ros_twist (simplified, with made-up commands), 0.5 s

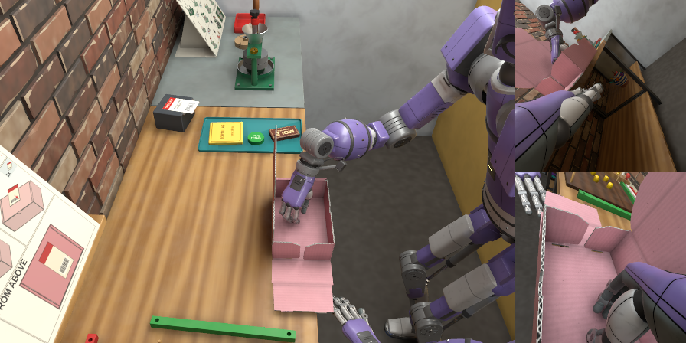R 492 -29 800, -8 -10 -99, 60 79 -13, 22, tips 15 28 124, 21 66 125, 4 66 125, -12 66 122. L 380 303 711, 29 -23 -93, -27 91 -31, 30, tips 56 -104 75, 27 -143 97, 4 -153 102, -17 -145 97. Base. Camera 566 803 1752, 4 -73 -69, -100 -5 -1

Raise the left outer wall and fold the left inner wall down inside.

right_twist: {linear: {x: 0.000, y: 0.000, z: 0.000}, angular: {x: 0.00, y: 0.00, z: 0.00}}
right_gripper: {position: 0.030}
right_thumb: {thumb_x: 0.000, thumb_y: 0.000, thumb_z: 0.000}
right_index: {index_x: 0.000, index_y: 0.000, index_z: 0.000}
right_middle: {middle_x: 0.000, middle_y: 0.000, middle_z: 0.000}
right_ring: {ring_x: 0.000, ring_y: 0.000, ring_z: 0.000}
left_twist: {linear: {x: 0.074, y: 0.010, z: 0.093}, angular: {x: 0.00, y: 0.06, z: 0.00}}
left_gripper: {position: 0.030}
left_thumb: {thumb_x: 0.000, thumb_y: 0.000, thumb_z: 0.000}
left_index: {index_x: 0.000, index_y: 0.000, index_z: 0.000}
left_middle: {middle_x: 0.000, middle_y: -0.002, middle_z: 0.000}
left_ring: {ring_x: 0.000, ring_y: 0.000, ring_z: 0.000}
cmd_vel: {linear: {x: 0.000, y: 0.000}, angular: {z: 0.000}}
